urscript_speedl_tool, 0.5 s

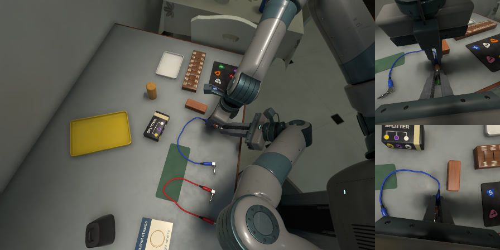R 148 633 316, -15 98 9, 46 -1 89, 12. L 203 630 287, -66 67 34, 46 0 89, 16. Camera 1388, 8 90 42, 100 -9 0

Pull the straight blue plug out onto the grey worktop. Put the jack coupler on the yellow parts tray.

speedl(in_tool([0.018, 0.000, 0.004, 0.01, -0.01, 0.00]), a=5) # right
rq_move(255) # right
speedl(in_tool([0.000, 0.000, 0.001, 0.00, 0.00, 0.00]), a=5) # left
rq_move(255) # left
